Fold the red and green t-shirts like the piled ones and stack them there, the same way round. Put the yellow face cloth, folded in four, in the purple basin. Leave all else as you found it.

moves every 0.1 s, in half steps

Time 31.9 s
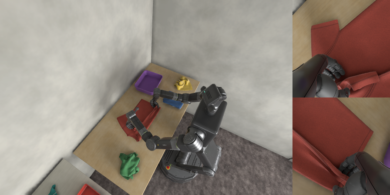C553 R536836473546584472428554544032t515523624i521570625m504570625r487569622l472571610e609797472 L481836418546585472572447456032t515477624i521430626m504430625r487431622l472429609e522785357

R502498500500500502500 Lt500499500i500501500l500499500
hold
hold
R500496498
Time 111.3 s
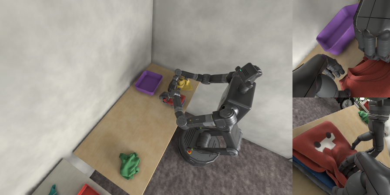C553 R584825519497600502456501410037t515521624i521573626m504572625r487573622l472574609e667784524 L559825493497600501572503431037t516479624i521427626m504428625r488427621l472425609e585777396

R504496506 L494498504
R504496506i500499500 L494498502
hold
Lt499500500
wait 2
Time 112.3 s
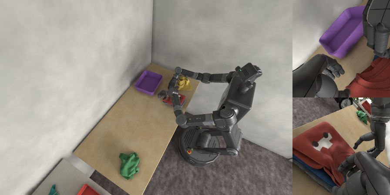C553 R584820523497600502454500411036t515521624i521572626m504572625r487573622l472574609e667782526 L555820495497600501572503431037t515479624i521427626m504428625r488427621l472425609e583773398

R502468498498528498500 L492468480
R504468496500532500500 L490470472498498498500
R504466494500532500500 L488468466498498498500
R504464496498532498500 L486466462500498498500
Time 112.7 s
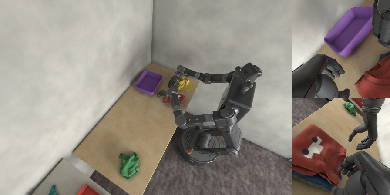C553 R584813522498600502435500424036t515521624i521572626m504572625r487573622l472574609e671784527 L552814489498600500573502432037t515479624i521427626m504428625r488427621l472425609e580770393

R504462496498530498500 L484468458500498498500
R504462494498526500500 L484468456500498498500
R504464494498526500500 L484466456500498498500
R504464494498524498500 L484468456498498498500
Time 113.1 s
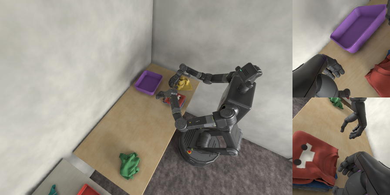C553 R585806521499600500421499439036t515521624i521572626m504572625r487573622l472574609e673786527 L548807480499600501574501433037t515479624i521427626m504428625r488427621l472425609e578768385

R504462494500524498500e496504494 L486468454
R504464494500522500500 L488470458500498500500
R504478494500512500500 L494480474500498500500
R504490498500504500500
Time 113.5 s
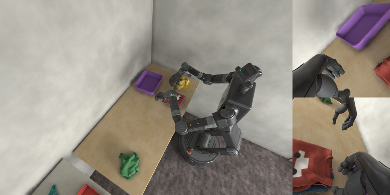C553 R585799520500600500413500452036t515521624i521572626m504572625r487573622l472574609e673786526 L545802472499600500575501434037t515479624i521427626m504428625r488427621l472425609e577765379

L502498500
hold
hold
hold
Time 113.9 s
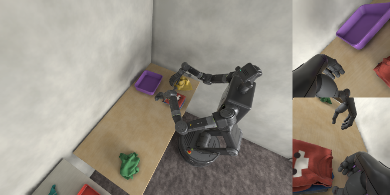C553 R585799520500600500412500452036t515521624i521572626m504572625r487573622l472574609e673786526 L545802472500600500575500434037t515479624i521427626m504428625r488427621l472425609e577765379

B500501500
B501506500
B501512500
R498498496 B502518500
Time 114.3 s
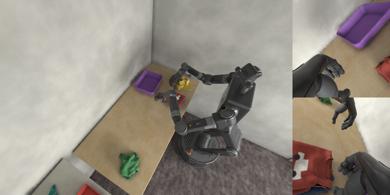C553 R584799518500600500412499452036t515521624i521572626m504572625r487573622l472574609e672786524 L544802470499600499575500434037t515479624i521427626m504428625r488427621l472425609e575765377

B502523500
B503530500
B503536500
B504541500
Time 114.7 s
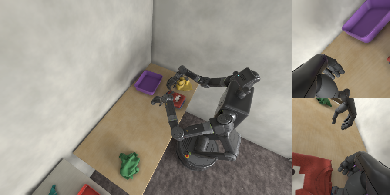C553 R575799507500600500412500452036t515521624i521572626m504572625r487573622l472574609e664786514 L535802459500600500575500434037t515479624i521427626m504428625r488427621l472425609e568765366

B504544500
B505549500
B505553500
B506558500
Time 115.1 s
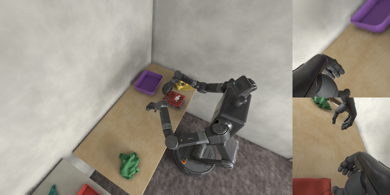C553 R562799489500600500412500452036t515521624i521572626m504572625r487573622l472574609e651786497 L522802441500600500575500434037t515479624i521427626m504428625r488427621l472425609e555765350

B506560499
B506563499
B506565500
B506566500
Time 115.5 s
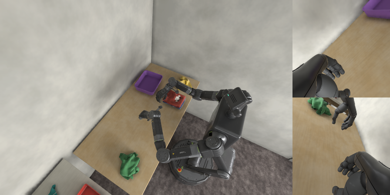C553 R545799466500600500412500452036t515521624i521572626m504572625r487573622l472574609e635786475 L505802418500600500575500434037t515479624i521427626m504428625r488427621l472425609e539765328

B507567500
B507568500
B506567500
B506567500
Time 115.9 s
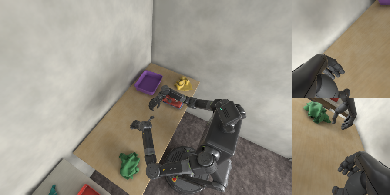C553 R527799442500600500412500452036t515521624i521572626m504572625r487573622l472574609e617786451 L487802394500600500575500434037t515479624i521427626m504428625r488427621l472425609e521765304

B506564500
B506564500
B506561499
B506558500
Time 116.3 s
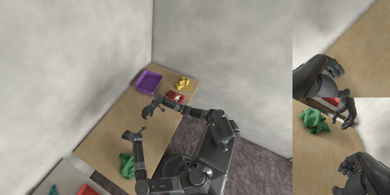C553 R511799420500600500412500452036t515521624i521572626m504572625r487573622l472574609e601786429 L471802372500600500575500434037t515479624i521427626m504428625r488427621l472425609e504765281

B505554500
B505551500
B505546500
B504541500
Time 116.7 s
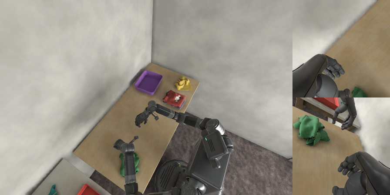C553 R498799403500600500412500452036t515521624i521572626m504572625r487573622l472574609e587786411 L458802355500600500575500434037t515479624i521427626m504428625r488427621l472425609e491765263

B503536500
B503531500
B503526500
B502520499
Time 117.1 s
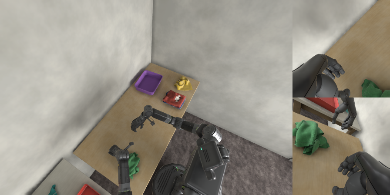C553 R490799392500600500412500452036t515521624i521572626m504572625r487573622l472574609e579786399 L450802344500600500575500434037t515479624i521427626m504428625r488427621l472425609e482765252

B501513500
B501507500
hold
hold
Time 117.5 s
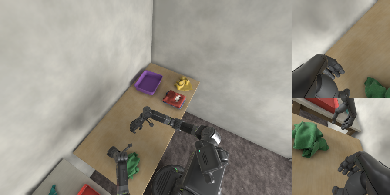C553 R489799391500600500412500452036t515521624i521572626m504572625r487573622l472574609e577786396 L449802343500600500575500434037t515479624i521427626m504428625r488427621l472425609e480765249

hold
hold
hold
R502496476500512500500t500498500i500502500m500502500r500502500l500503500 L508494472t500502500i500499500m500498500r500498500l500498500
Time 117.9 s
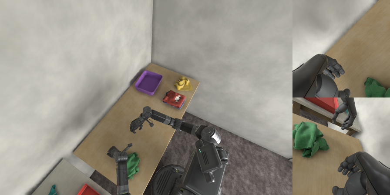C553 R489799390500600500412500453036t515521624i521572626m504572625r487573622l472574609e576786396 L449802342500600500575500434037t515479624i521427626m504428625r488427621l472425609e480765249

R502496456500522500500 L514488446
R504494446500526500500l500502500 L516486432
R502494448500526500500 L516486432
R502496448500526500500 L516488434
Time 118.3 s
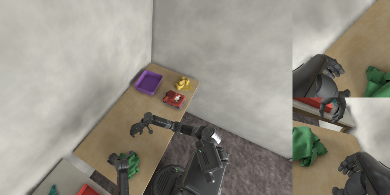C553 R489799379500600500404500471040t515519624i521574626m504574625r487575622l472577609e577791391 L452799328499600500575501434040t515481624i521426626m504426625r488425621l472424609e481764236

R502496450500526500500 L516488436
R502494450500526500500e494510480 L516488436
R502496448500526500500e492502492 L516488436500498498500
R502496448500526500500e490496498 L516488436
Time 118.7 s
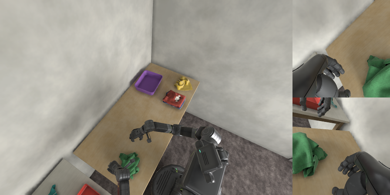C553 R489798368500600500400500490040t515519624i521574626m504574625r487575622l472577609e576793387 L455797314500600500576500435040t515481624i521426626m504426625r488425621l472424609e484761222

R502494450500526500500e486492496 L516486436
R502494450500526500500e482490494 L516486436
R504496454500524500500e480490494 L516488440
R504496472500516500500e486494496 L512492462
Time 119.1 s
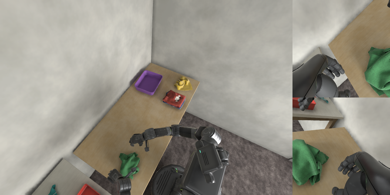C553 R488797358500600500400500509040t515519624i521574626m504574625r487575622l472577609e572791386 L457795300500600500576500435040t515481624i521426626m504426625r488425621l472424609e490755208

hold
hold
hold
hold
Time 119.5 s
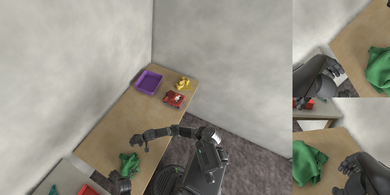C553 R488797358500600500400500510040t515519624i521574626m504574625r487575622l472577609e572791386 L458795300500600500576500435040t515481624i521426626m504426625r488425621l472424609e490754207

hold
R500516498500506500500t500495500i500505500m500505500r500505500l500505500e506498508 L508520498500504500500t500497500i500503499m500501500r500502500l500502500
R498536500500512500500t500492500i500508500m500508500r500508500l500508500e510498512 L514540498500508500500t501492499i500505499m500502500
R498546500500514500500e514506504 L518552498500510502500t500497500i500502500m500501500
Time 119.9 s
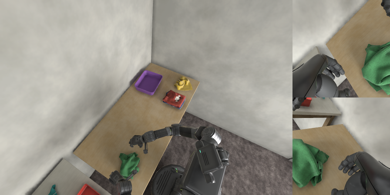C553 R488803357500600500401500515051t515514624i521580626m504580625r487580622l472583609e573791387 L459801300500600500573500432033t515476624i521430625m504427625r488427621l472425609e491755206

R498546500500514500500 L516550498500512502500t500501500i500499500m500501500
R498544500500514502500 L516550498500512500500
R498544498500514502500 L516548498500512500500t500502500
R498544498500516500500 L514548500500512500500
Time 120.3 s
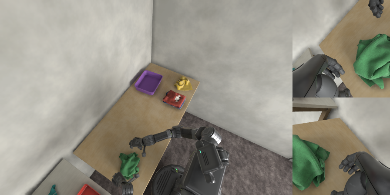C553 R487813357500600500403500526056t515512624i521582626m504582625r487582622l472585609e575794385 L462812299500600500567500425036t515479624i521428625m504427625r488427621l472425609e494757204

R498546498500516500500 L512550500500512500500
R498544498 L512550502
R500544496 L514550504
R500544496500502500500 L512550504
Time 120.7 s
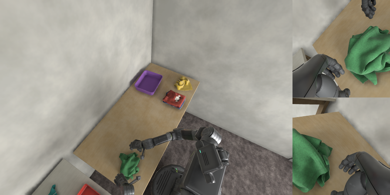C553 R486823356500600500405500531056t515512624i521582626m504582625r487582622l472585609e578797381 L464823300500600500563500423036t515479624i521428625m504427625r488427621l472425609e495761204

R500544496 L512550504
R498546496 L512550504
R498542494 L510546506e502518508
R500524496 L506528504
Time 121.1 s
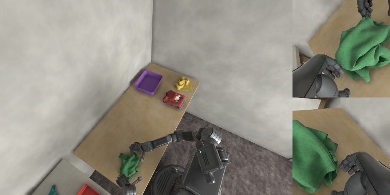C553 R486832355501600500405500532056t515512624i521582626m504582625r487582622l472585609e580799379 L466834300500600500564500423036t515479624i521428625m504427625r488427621l472425609e497766206

R502508500
hold
hold
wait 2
L500498502
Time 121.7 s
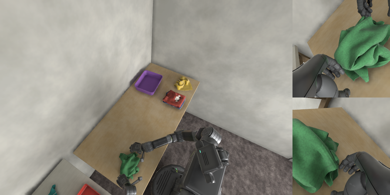C553 R486833355500600500405500532056t515512624i521582626m504582625r487582622l472585609e580800379 L466834300500600500564500423036t515479624i521428625m504427625r488427621l472425609e496767206

R502498502
hold
hold
R500498502
hold
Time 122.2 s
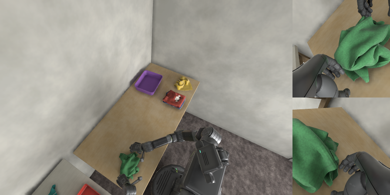C553 R485833355500600500405500532056t515512624i521582626m504582625r487582622l472585609e580800379 L466834301500600500564500423036t515479624i521428625m504427625r488427621l472425609e496767207

R500500500 L502500502
R500504498 L502506504
R500508496 L502510506
R500510496 L502508506
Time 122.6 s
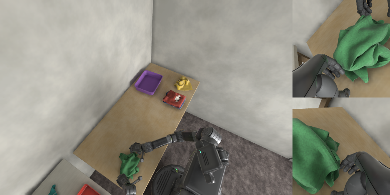C553 R485834355500600500405500532056t515512624i521582626m504582625r487582622l472585609e580800378 L466836301500600500564500423036t515479624i521428625m504427625r488427621l472425609e496768207

R500510496 L504506506
R500508496 L504506506
R500508496 L504506508
R498508496 L506504510
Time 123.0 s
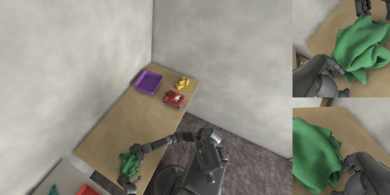C553 R485836353500600500405500532056t515512624i521582626m504582625r487582622l472585609e580801377 L467837303500600500564500423036t515479624i521428625m504427625r488427621l472425609e496769208

R498508496 L506502510
R498504496 L506500510
R498504498 L506500512
R500502498 L506500510
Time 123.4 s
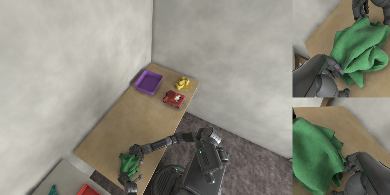C553 R484838353500600500405500532056t515512624i521582626m504582625r487582622l472585609e579801376 L468838305500600500564500423036t515479624i521428625m504427625r488427621l472425609e496771210

L504498506
hold
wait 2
R500500500 L502500502
R500504502 L502502502
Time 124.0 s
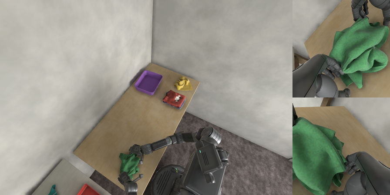C553 R484838352500600500405500532056t515512624i521582626m504582625r487582622l472585609e579801376 L468838305500600500564500423036t515479624i521428625m504427625r488427621l472425609e496771211

R502504502 L502504500
R502504502 L502504500
R502504500 L502504500
R502504500 L502504502
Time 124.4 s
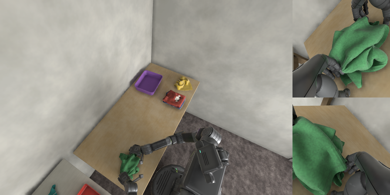C553 R484839352500600500405500532056t515512624i521582626m504582625r487582622l472585609e580801376 L468839305500600500564500423036t515479624i521428625m504428625r488427621l472425609e497772211

R502504500 L502506502
hold
R502506500
Li501499501
hold
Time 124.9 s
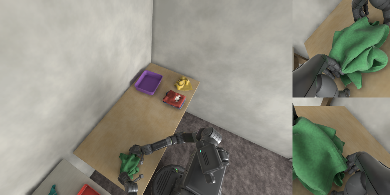C553 R484839352499600500405499532056t515512624i521582625m504582625r487582622l472585609e580801375 L468839305499600501564501423035t515479624i521429625m504428625r488427621l472425609e497772211

R502504502i501501500
Rt500502500i501499500m500499500r500499500l500499500 L504504500i501500500m500501500l500502500
Rt500506500i500495500m500495500r500495500l500495500 Lt500496500i500505500m500505500r500504500l500505500
Ri500495500 Ll500505500
Rt500505500i500495500m500495500r500495500l500496500 Lt500496500m500505500r500504500l500505500
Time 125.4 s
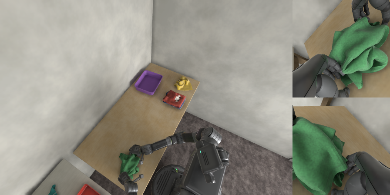C553 R484839352499600500405499532048t515516624i521580625m504578625r487578622l472580609e580801375 L468839305500600501564501423029t515475624i521432625m504432625r488430621l472430609e497772211

Rt500504500i500495500m500495500r500495500l500496500 Lt500496500i500505500m500505500r500504500l500505500
Rt500503500i500495500m500495500r500495500l500495500 Li500505500m500505500r500504500l500505500
Rt500503500i500495500m500495500r500495500 Lt500497500i500505500m500505500r500504500l501505500
Rt500504500i500495500m500495500r500494500l500495500 Lt500496500i500506500m500505500r500504500l501505500
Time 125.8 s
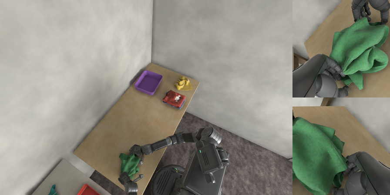C553 R484839352499600500405499532039t515520624i521577625m504572625r487572622l472575609e580801375 L468839305500600501564501423020t515472624i521436626m504438625r488435621l472436609e497772211

Ri500495500m500495500r500494500l500495500 Li500506500m500505500r500504500l500505500
Rt500504500i500495500m500495500r500494500l500495500 Lt500496500i500506500m500505500r500504500l500505500
Rt500504500i500495500m500495500r500494500l500495500 L502506498t500496500i500507500m500505500r500504500l500505500
R502506500t500504500i500495500m500495500r500494500l500495500 Lt500496500i500507500m500505500r500504500l500505500
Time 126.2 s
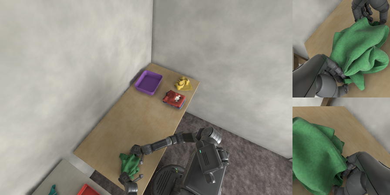C553 R484839352499600500405499532030t515524624i521573625m504566625r487565622l472569609e580801375 L468839306500600501564501423009t515467624i521442626m504444625r488440621l472442609e497772211

Rt500504500i500495500m500495500r500494500l500495500 Lt500496500i500507499m500505500r500504500l500505500
Rt500504500i500495500m500495500r500494500l501494500 Lt500496500i500508499m500505500r500504500l500505500
R504506502t500504500i500495500m500495500r500494500l501494500 Lt500495500i500507499m500505500r500504500l500505500
Rt500505500i500495500m500495500r500494500l500494500 L504504498t500495500i500506499m500505500r500504500l500505500
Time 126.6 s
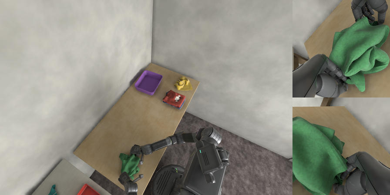C553 R483839352499600500405499532020t515529624i521569626m504560625r487557622l473562609e580801375 L468839305500600501564501423000t515464625i521449626m504450626r488445621l472448609e497772211

Rt500505500i500494500m500495500r500494500l500495500 Lt500494500m500505500r500504500
Rt500505500i500494500m500495500r500494500l500495500 Lt500493499i500502499r500504500
Rt500505500i500494500m500495500r500494500l500494500 L502504500t500495499i499504499m500501500r500506500
Rt500505500i500494500m500494500r500494499l500494500 L502506500t502482494i498511496m500504498r500506500
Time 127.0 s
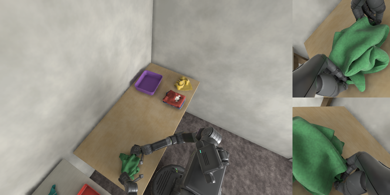C553 R483839352499600500405499532009t515535624i521563626m504554626r487550622l472555609e580801375 L468839305500600500564500423000t515463625i521449626m504453626r488450622l472451609e497772211

Rt500505500i500494500m500494500l500494500 Lt503470487i498517492m501507496r500504500
R504506502t500505500i500493500m500494500l500495500 Lt505464482i498521490m501509495
Rt500505500i500493500r500499500 L500504500
Rt500506499i500493499 Lm500506496
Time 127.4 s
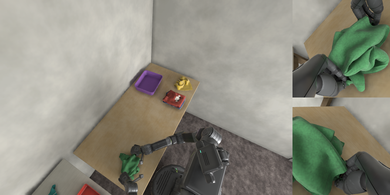C553 R483839352499600500405499532000t515538625i521557626m504549627r487547621l472550610e580801375 L468839305500600501564501423000t513457624i521451625m504456624r488453621l472451609e497772211

Rt500508499i500492499 Lt506469484i498521490
Ri500496499m500497498
Rt501517494i500490496m501494497 L502504500
R504506502t503530487i499484493m501490495
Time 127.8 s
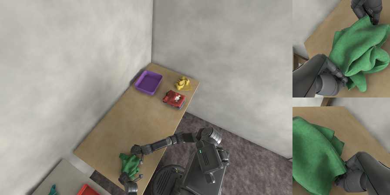C553 R484839352499600500405499532000t516540625i521555626m504550627r487547621l472549609e580801375 L468839305500600500564500423000t514454623i521452625m505454625r488453621l472451609e497772211

Rt504536481i498479490m502488493 Lt505474486
Rt503535482i498480491
hold
Rm502494496
hold
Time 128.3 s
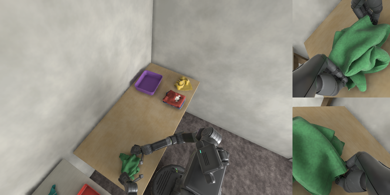C553 R484839352500600500405500532000t516543624i521555626m503544624r487547621l472549609e580801375 L468839305500600501564501423000t514454623i521452625m505454625r488453621l472451609e497772211

hold
hold
hold
L502506500
hold
hold
L502504500
hold
hold
hold
L502506502
hold
L502504500
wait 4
R506490510 L500488500
R510474516 L496470500
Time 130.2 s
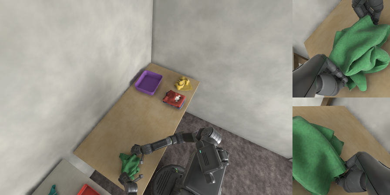C553 R484838353500600500405500532000t516543624i521555626m503544624r487547621l472549609e580801376 L468838305500600500564500423000t514454623i522452625m505454625r488453621l472451609e497772211

R510462520 L492458502
R510458520 L494458502
R510458520 L494460504
R510460520 L494460506
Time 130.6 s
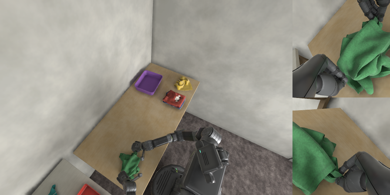C553 R486829357500600500405500532000t516543624i521555626m503544624r487547621l472549609e580800379 L466829305500600500564500423000t514454623i522452625m505454625r488453621l472451609e495768210

R512462522 L492460506t503489496i499506497m499500498r500496500l500496500
R512462522 L492460506
R512462524500496502500 L492462506502502502500t504481491i498512494m500503497
R512462526500494504500 L494462508502504504500t504478489i497515493m501505497
